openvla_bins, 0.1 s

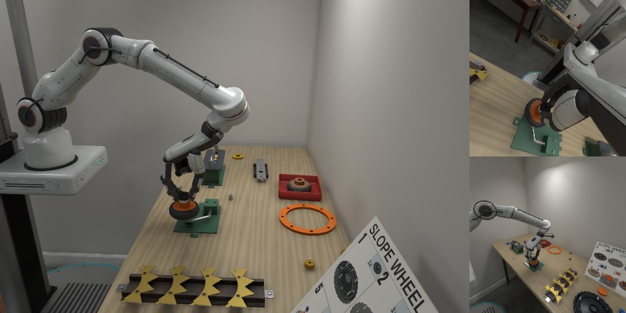R -146 107 1011, -1 93 35, -99 -7 15, 20, tips 21 47 176, 34 89 178, 8 88 177, -15 60 81, -31 59 74. Base. Camera 1403, 1 -93 -36

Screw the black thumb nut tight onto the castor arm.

128 128 128 128 144 135 11 128 128 128 128 128 128 128 128 128 129 128 127 128 129 127 128 128 128
